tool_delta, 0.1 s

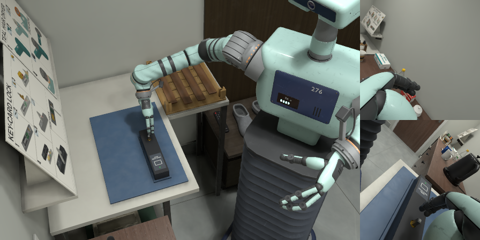R -156 1158 1112, 0 100 0, 13 0 -99, 81, tips 13 -8 104, 18 86 105, 4 87 105. L 189 642 456, -90 37 21, 15 -19 97, 81, tips 13 10 103, 18 -89 104, 3 -89 105. Base. Camera 1261, -2 72 70, 100 3 0

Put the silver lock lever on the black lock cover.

R501491501500500518500i500500500m500500500 L500500500 B500500500
